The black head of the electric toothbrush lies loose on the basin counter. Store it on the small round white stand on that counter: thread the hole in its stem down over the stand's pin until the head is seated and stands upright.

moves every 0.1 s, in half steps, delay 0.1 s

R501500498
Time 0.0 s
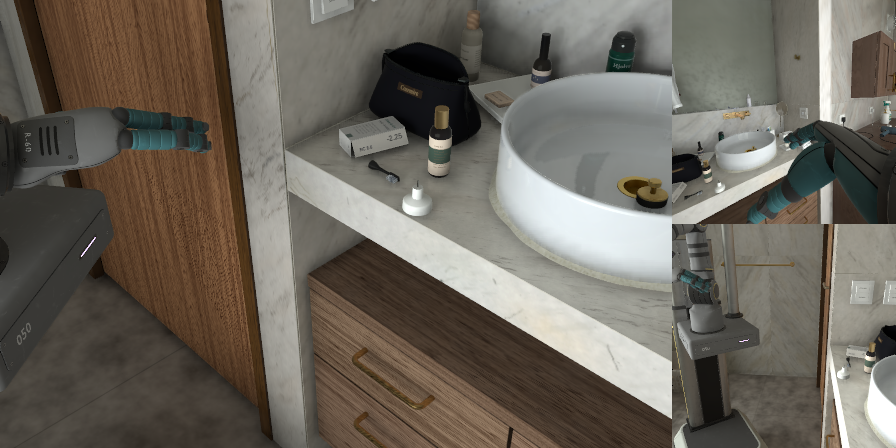C536 R460579389535556575593472477081t513490603i518589604m503590605e384530419

Rm500499500
Ri498500500m500484499
Ri496500500m500463488
Ri496500500m501453468
Ri497500500m502465463
Rm501485474
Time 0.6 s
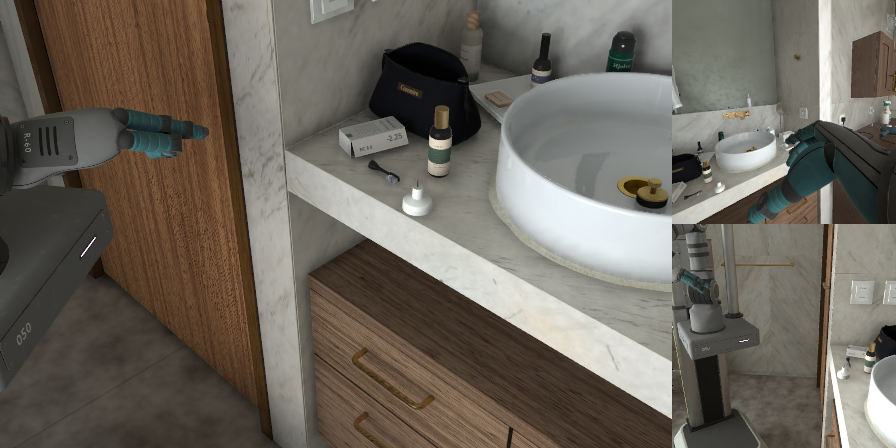C536 R460579389535556575593472477065t513490603i514589604m504544584e384530419

hold
Rm500499495
Rm500500496
R507504512499498502500t500506501i500495501
R516512530496494502500t500509500i500490498
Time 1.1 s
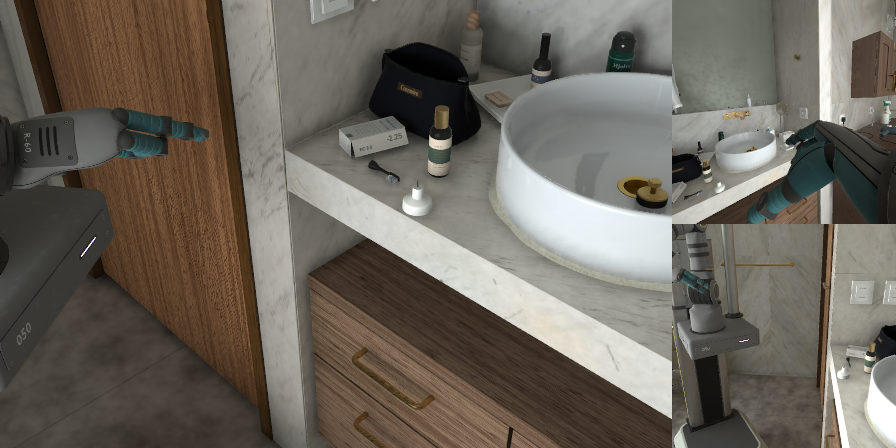C536 R460579389535556575593472477061t513490603i513588604m505537564e384530419

R531524559493490503500t500512495i500488493
R545534585489484505500t500513488i500487486
R555542606487482506500t500511487i500489489
R560546619486480507500t500511491i500490494
R563550623486478507500t501511496i501490499
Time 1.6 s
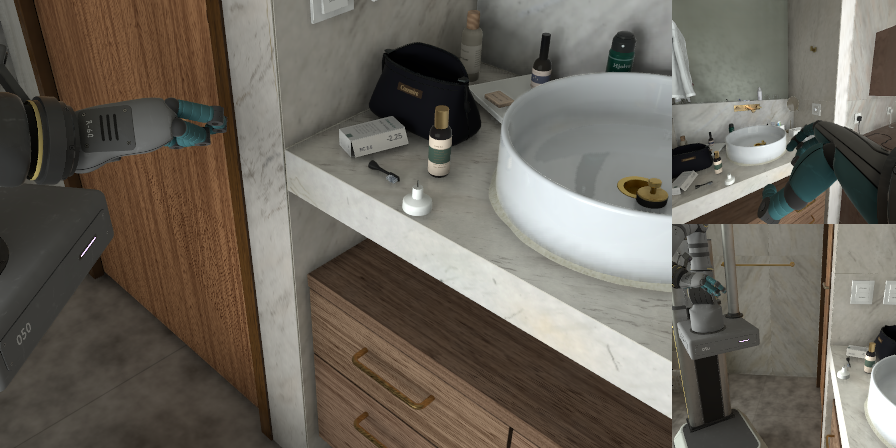C536 R466584400528561574595473485033t513508594i513569593m505537563e383530421

R562550625484478506500t501510499i501490500
R562550625485478505500t501509500i501495500
R562550625485478505500t500502500i500499500
R562550625485478505500t500500499i501495498m500500498
R563550626486478507500t500496500i500498500m501500500
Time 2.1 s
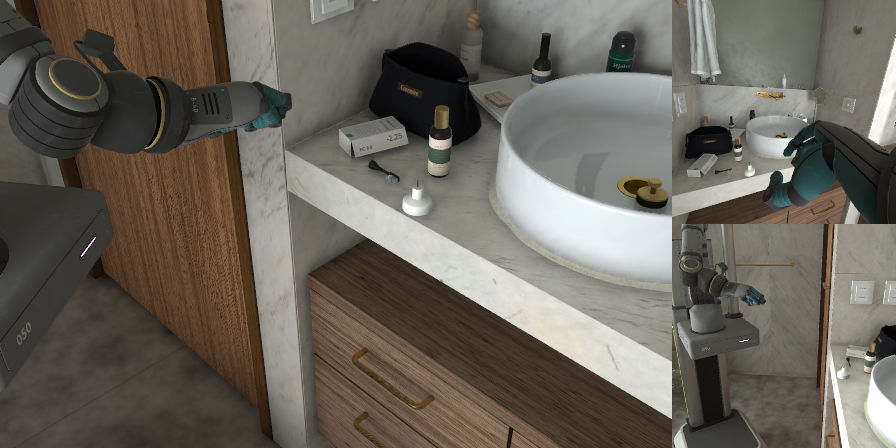C536 R479594426513570571597477504015t514521591i514558592m505537563e387530420

R563550626486480507500t500502500
R563550626484480506500t500505499i500495499m500500499
R563550626485478505500t501513496i502489495m500500497
R562550627485478505500t500500499i500500499m499500500
R562550627487478506500t500498501i499505502m500500502
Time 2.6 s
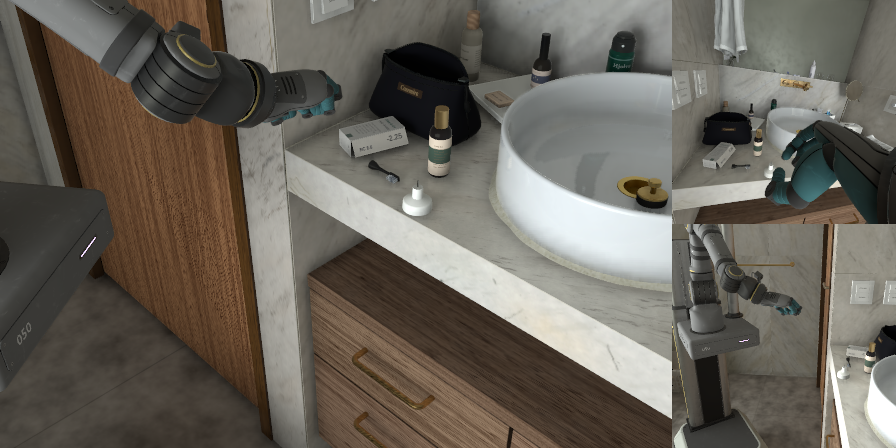C536 R490605450500577564596483520004t514527589i516549589m505537560e399531418

R563550626487480506500m500500502
R563554623485480505500
R562560620485480505500
R560570616485478505500
R557580610484478506500
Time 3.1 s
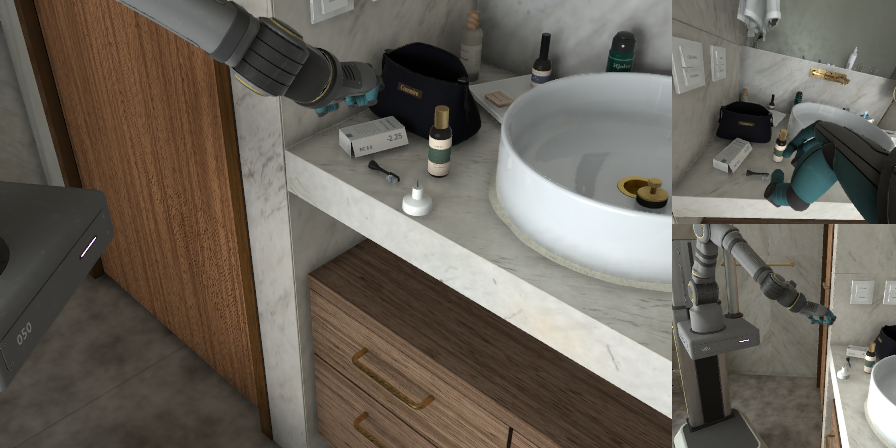C536 R502615474488582555593490536011t514523590i514556592m505537562e418538419

R552594599484478506500
R547606589484480506500
R538610573487482506500
R529608555488484504500
R519594537
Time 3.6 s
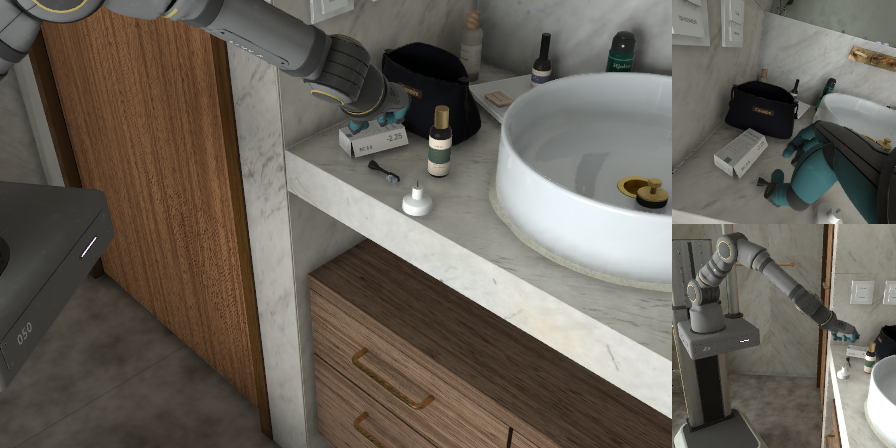C536 R510634492477586545587498549011t514523590i514556592m505537562e436554429

R515576522
R509550511
R504528505
hold
hold
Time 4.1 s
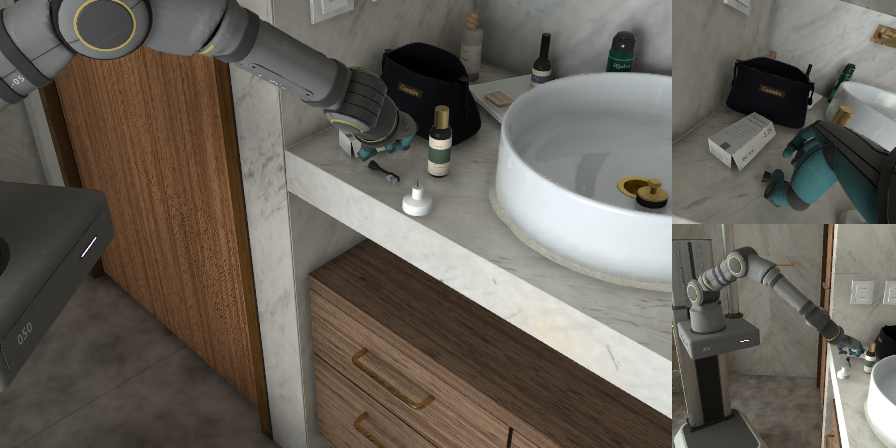C536 R513646496475587541585500552011t514523590i514556592m505537562e443565433

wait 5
R499498497
R501496496
hold
hold
hold
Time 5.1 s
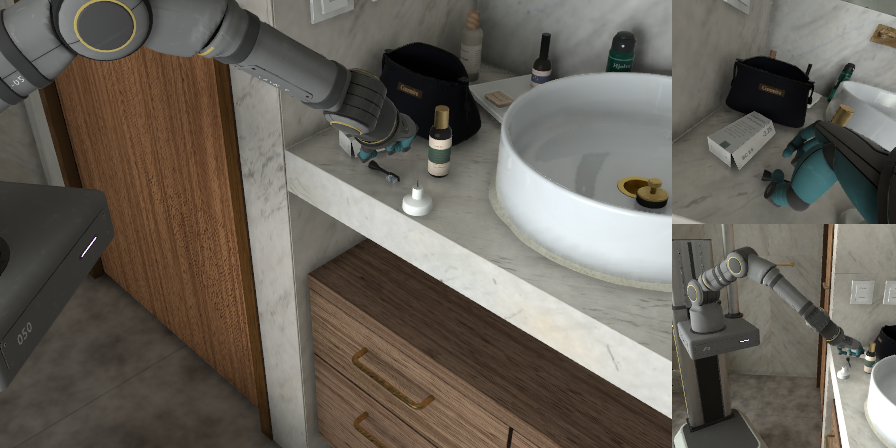C536 R513646496475587541585500552011t514523590i514556592m505537562e443565433

R498500499
R499512497
R498526496t500502500i500498500
R499536494t500502499i500498499
R499538494t500502500i500498500
R499532497t500502499i500498499
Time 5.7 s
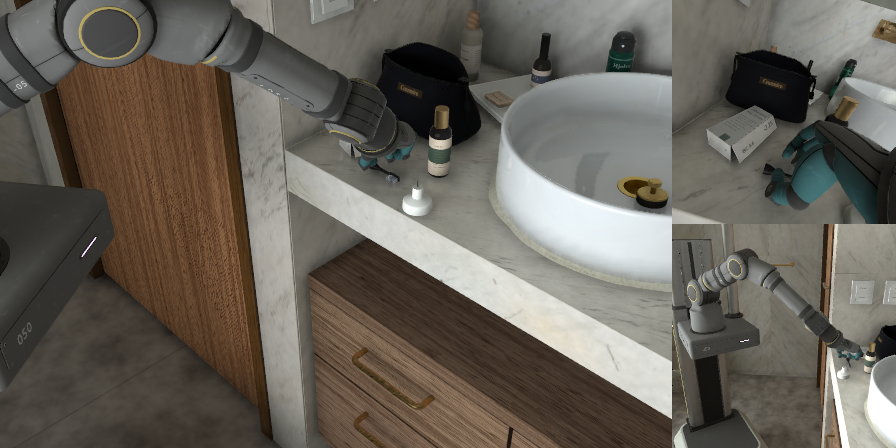C536 R513650495475588541585500552009t514524590i515554591m505537562e444567433

R499522497t501504498i501495498m500500498
R501512498t500499500i500499500m499500500
Rt500499501i500501501m500500501
hold
R499502497t500501501i500498501
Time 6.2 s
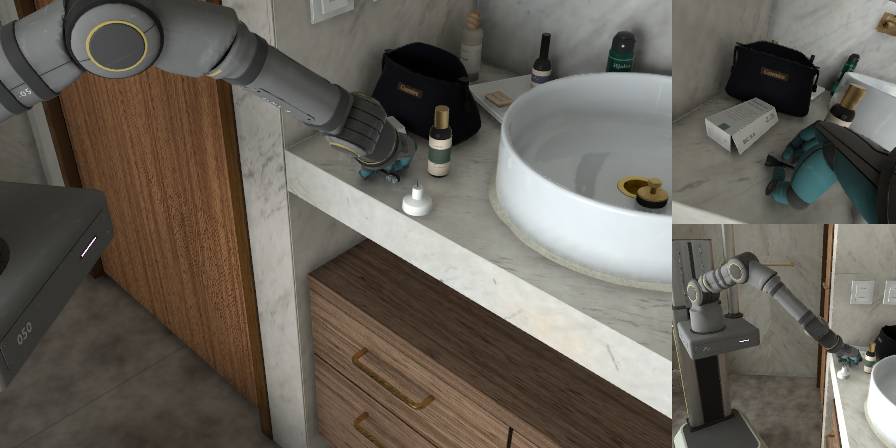C536 R513653495475588541585500552007t514525590i515553591m505536562e445569432

Rt500504500i500495500
hold
Rt500504500i501495500
Ri500495500
Rt500502500i500495500
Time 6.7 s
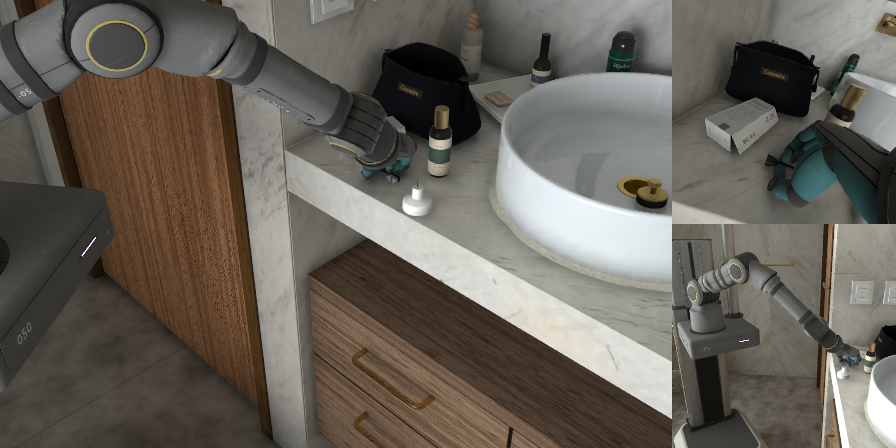C536 R513653495475588541585500552000t514529590i515547592m505536562e445569432

Rt500503500i500495499
Rt501501499i501498498
Rt501504497i501496496m500500498
Rt501506496i501494496m500500497
hold
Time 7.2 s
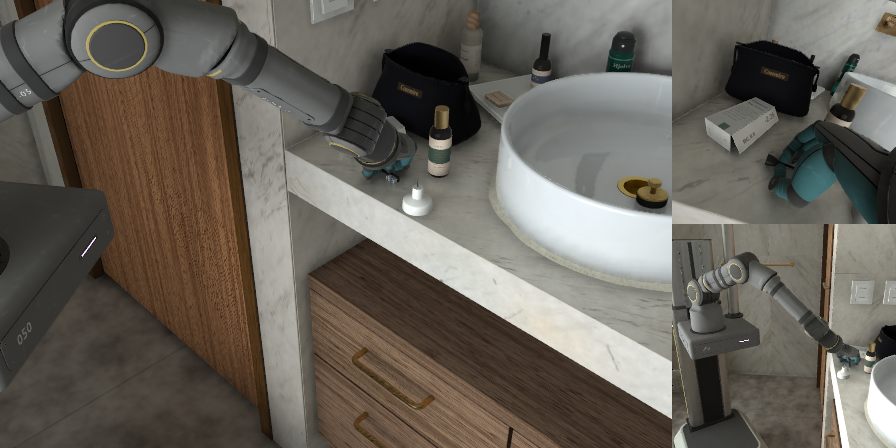C536 R513653495475588541585500552000t514530590i516545591m505537560e445569432

Ri501495498m500500497
Rt501503499i501497500
Ri500498500m500500497
hold
Rm500500498
Rt501504498i501497498m500501498
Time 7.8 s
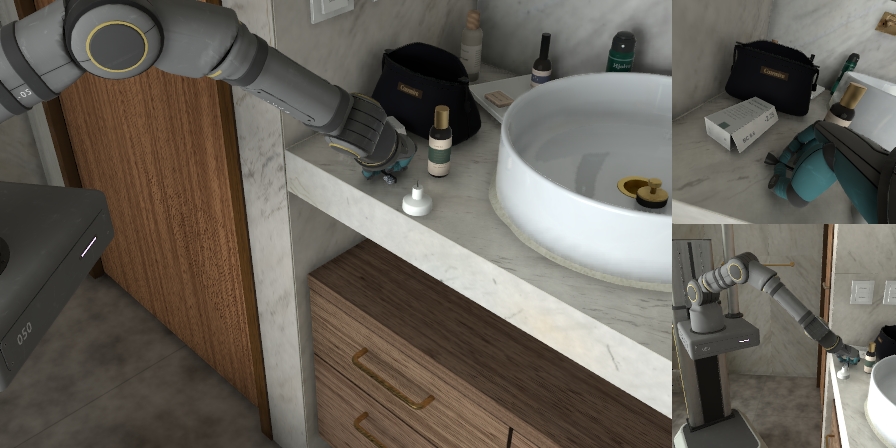C536 R513654495475588541585500552000t515530590i516544591m505537556e445569432

Rt501505498i501496498
R500494500t501506497i501495497m500501498
R500488500t500504498i500498499
R500476500t500503499
R498468499m500500501
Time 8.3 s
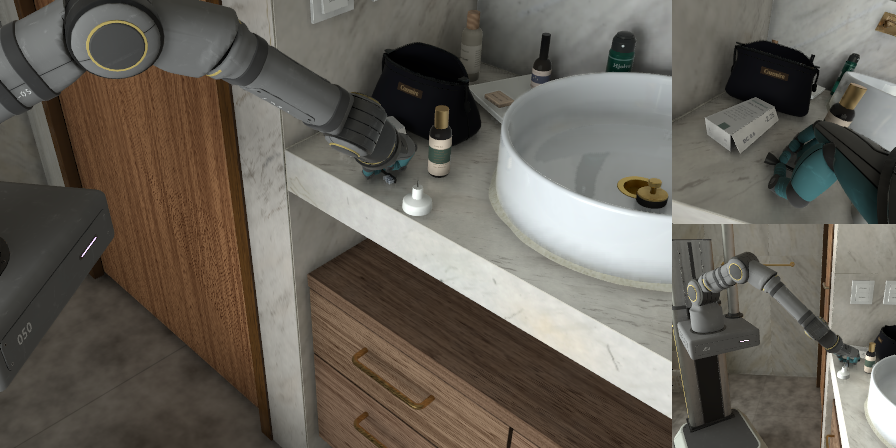C536 R513653495475588541585500552000t515531590i516544591m506538553e445569432

R498462499
R499462497
R499472497
hold
hold
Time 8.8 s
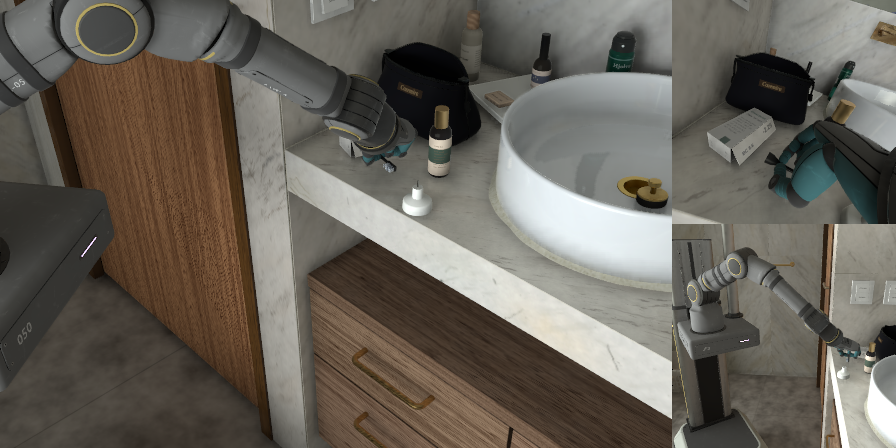C536 R513647495475587541585500552000t515531590i516544591m506538554e443565432

hold
hold
R502490497496496495500
R503482495492494487500
R506472492485490476500
R508464488479488467500
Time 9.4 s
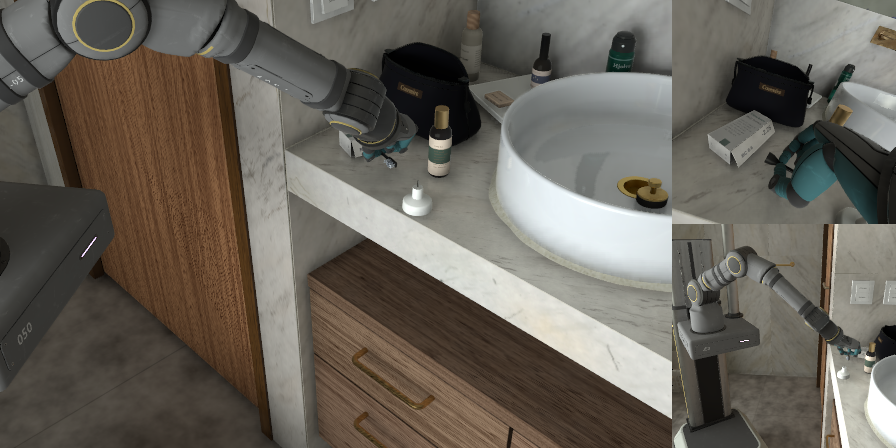C536 R513646495476589540585499553000t515531590i516544591m506538554e442564432

R508460484475486462500
R509458482473484461500
R512462479473484458500
R513464477473484458500
R514466476473484458500t500504498i500498500m500499501
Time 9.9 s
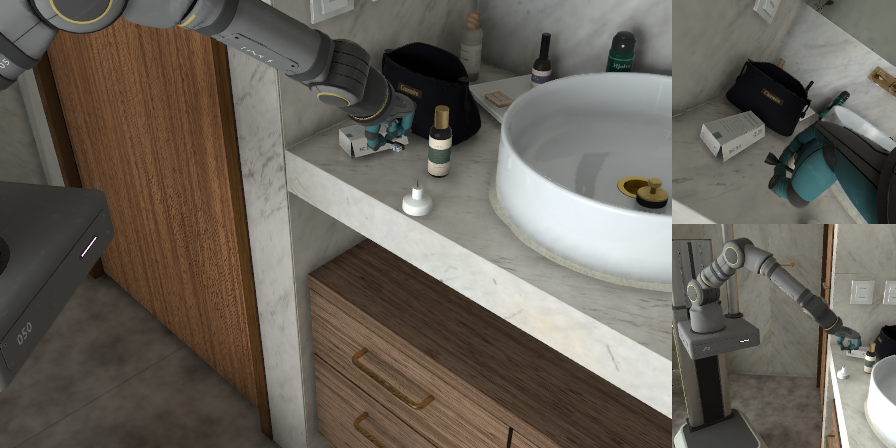C536 R515639492495597524578489562000t515531590i516544591m506538554e438557433

R512468474473484458500
R513472473473484458500
R512476472473484458500t501504498i501496498
R513482470472484460500
R513484470472484460500
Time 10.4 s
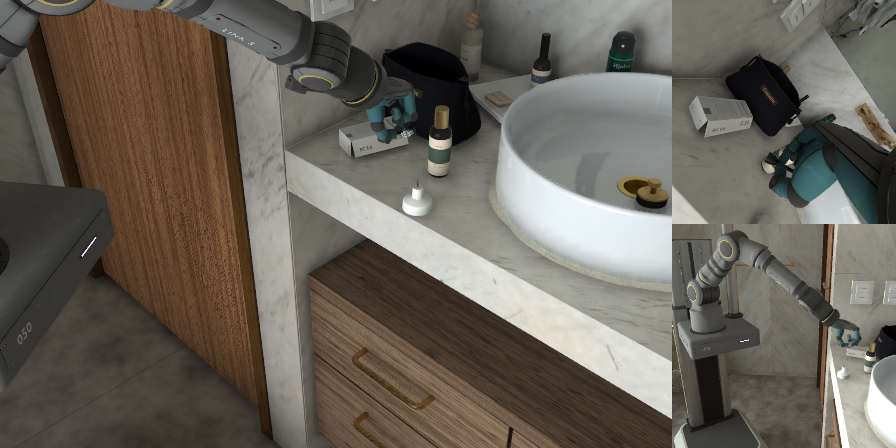C536 R519633486521597507566481572000t515531590i516545592m506537555e434552430

R513488470473484458500
R513490470473484458500
R513490470473484458500
R513492470473484458500e510512452
R512494472473484458500e512514453
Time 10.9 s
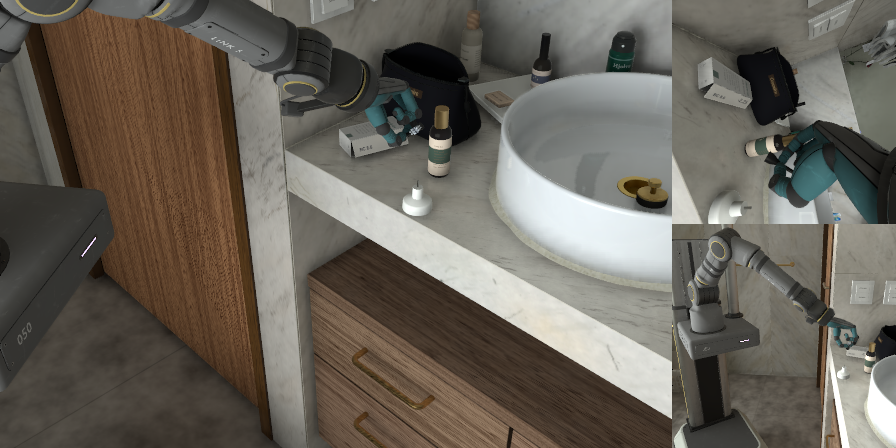C536 R522631480547588492553479582000t515531590i516544592m506537555e435551422

R512498472473486458500
R512500472474486459500
R512504472474484459500
R509510472474484459500
R507514476474484456500
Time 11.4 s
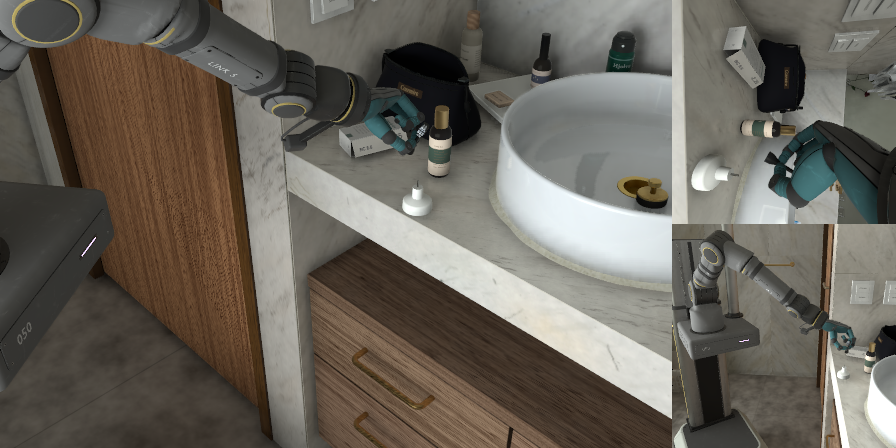C536 R525630475570570484538483591000t515531590i516544592m506537555e437554414

R504518479474484456500
R502520487474484459500
R499520490477486463500
R497520493481488471500
R498516496e512522496
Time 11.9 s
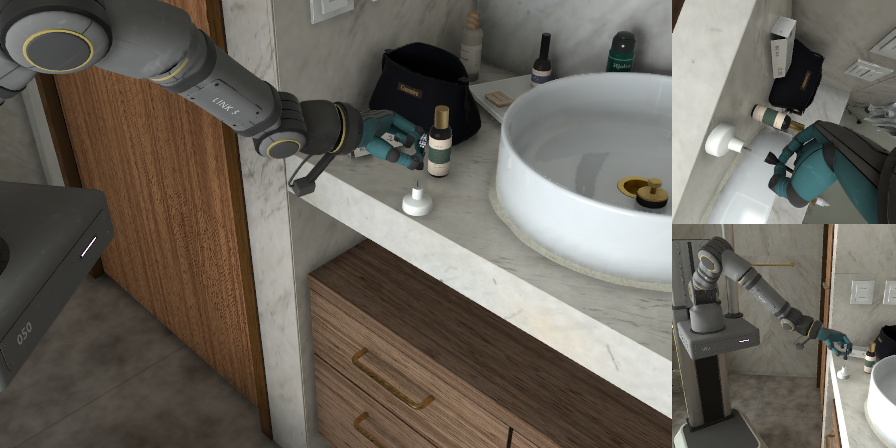C536 R526633471588545482525491596000t515531590i516544592m506537555e440559411

R499514497e509516494
hold
hold
hold
hold
